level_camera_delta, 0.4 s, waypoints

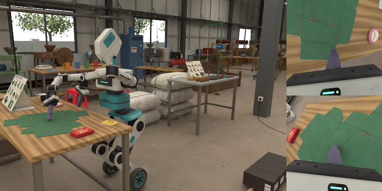R -682 535 1677, 11 75 -65, -79 47 40, 0. L -531 496 1921, -30 93 22, -68 -37 63, 0. Base. Camera 556, 0 21 98, 100 0 0

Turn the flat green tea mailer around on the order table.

R500502500500500500501 L489538547504502497500 B500500500
